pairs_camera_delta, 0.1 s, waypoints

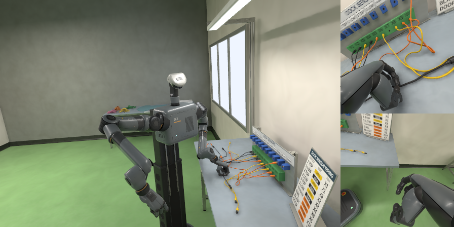R -63 457 1005, -1 81 59, 83 34 -44, 12, tips 18 26 107, 26 66 109, 6 44 75, -13 40 67. L 408 478 1625, 8 99 7, -98 9 -15, 0, tips 18 -37 107, 24 -50 109, 6 -45 63, -14 -42 56. Base. Camera 849, -9 -97 -22

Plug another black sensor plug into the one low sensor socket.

R: position x=-1 y=+0 z=+0 grip=+1 thumb thumb_x=+0 thumb_y=+0 thumb_z=+0 index index_x=+0 index_y=+0 index_z=+0 middle middle_x=+0 middle_y=+0 middle_z=-1 ring ring_x=+0 ring_y=+0 ring_z=+2 | L: position x=-1 y=-7 z=-2 thumb thumb_x=+1 thumb_y=-9 thumb_z=-4 index index_x=-1 index_y=+9 index_z=-6 middle middle_x=+0 middle_y=+0 middle_z=+0 ring ring_x=+0 ring_y=+1 ring_z=+1 | base forward=+0 left=+0 turn_left=+0.0
